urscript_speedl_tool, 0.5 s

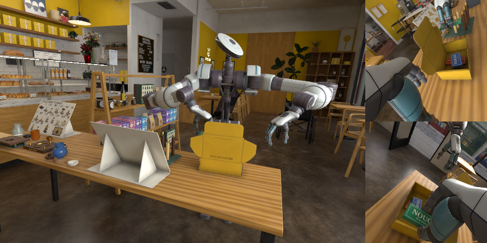R 134 326 1238, 0 100 0, 95 0 -32, 35, tips 22 28 153, 30 84 155, 6 84 155. L 518 320 1108, -1 100 0, 94 1 35, 92, tips 22 -2 154, 29 -114 155, 6 -114 155. Base. Camera 530, 1 21 98, 100 -4 0

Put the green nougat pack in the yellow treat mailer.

speedl(in_tool([0.002, 0.187, 0.108, 0.00, 0.00, 0.00]), a=5) # right
rq_move(211) # right
set_thumb([0.000, 0.000, 0.000]) # right
set_index([0.000, 0.000, 0.000]) # right
set_middle([0.000, 0.000, 0.000]) # right
speedl(in_tool([0.000, 0.001, 0.001, 0.00, 0.00, 0.00]), a=5) # left
rq_move(57) # left
set_thumb([0.000, 0.000, 0.000]) # left
set_index([0.000, 0.000, 0.000]) # left
set_middle([0.000, 0.000, 0.000]) # left
set_base([0.000, 0.000, 0.000])
